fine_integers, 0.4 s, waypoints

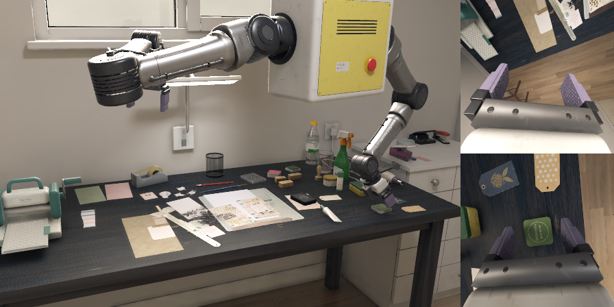R 61 -411 46, -14 -55 -82, -97 24 0, 78. L 318 408 442, 9 0 -100, -74 -67 -7, 94. Base. Camera -870 953 670, 78 -56 -28, -58 -82 1
6104,-41075,4594,16130,-20643,4983,7795,31846,40775,44190,-28372,12623,-1346,9400,0,0,0

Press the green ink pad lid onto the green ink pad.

5762,-42038,2191,16138,-20649,4969,7795,31856,40759,44185,-28374,12623,-1345,9400,-1,12,-2
